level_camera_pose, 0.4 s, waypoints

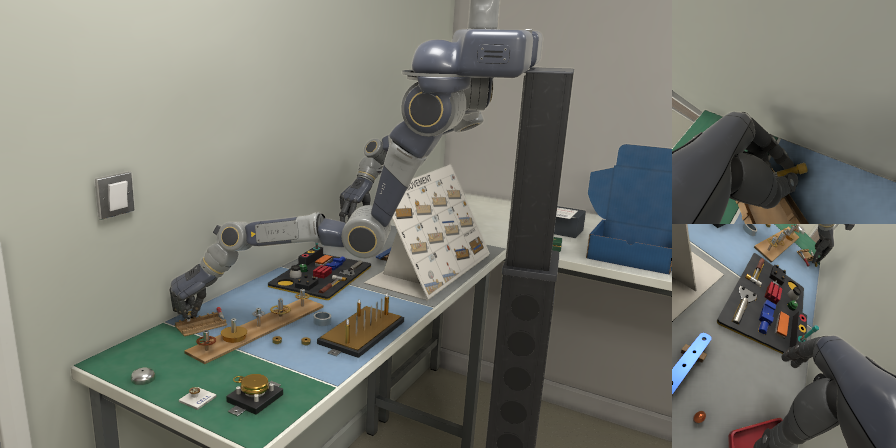R 75 578 1868, 0 100 0, -64 0 -77, 95, tips 15 -8 124, 24 102 125, 6 102 125, -10 40 66, -21 39 59. L -340 649 1353, -6 98 18, 96 0 28, 0, tips 15 -36 124, 17 -54 125, 6 -44 69, -10 -40 61, -21 -40 55. Base. Camera 666, 0 30 95, 100 -2 0
R519645717500600500436500423095t500500500i500500500m500500500r500500500l500500500 L415662588494598518596500528000t500500500i500500500m500500500r500500500l500500500 B500500500

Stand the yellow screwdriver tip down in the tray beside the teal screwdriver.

Rm500499500 L415658589495598519596500527000t501489497i502510496m500500497r500499497l500499497
